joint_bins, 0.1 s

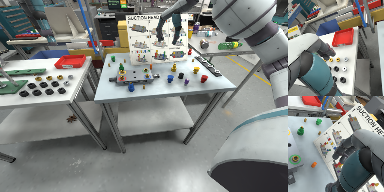R joints 70 79 -2 109 82 -87 13, 644 -531 191, 0 0 -100, 99 13 0, 64, tips 22 15 153, 34 99 155, 9 100 155. L joints 138 24 -74 99 68 -98 70, 768 -45 265, 0 0 -100, -100 0 0, 119, tips 22 14 152, 30 -130 154, 6 -130 154. Torso joints 283. Base. Camera 241 -51 374, 55 -44 -71, -62 -78 0

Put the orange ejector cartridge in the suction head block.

130 122 121 129 121 130 127 101 128 131 128 128 125 128 128 125 128 128 128 128 128 128 128 128 255 128 128 128 128 128 128 128 128 128 128 128 128 128
